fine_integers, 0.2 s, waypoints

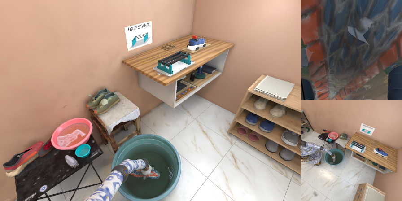R 584 -103 93, 17 -4 -98, 97 -18 18, 57, tips 0 -53 146, 25 20 144, -8 23 142. Base. Camera 32 -282 1409, 75 15 -64, 16 -99 -5
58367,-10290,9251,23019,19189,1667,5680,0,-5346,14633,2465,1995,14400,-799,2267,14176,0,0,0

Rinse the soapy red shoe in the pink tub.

57789,-12872,9144,22990,19190,1657,4251,0,-1509,13730,1045,574,13704,778,-495,12741,16,55,-2
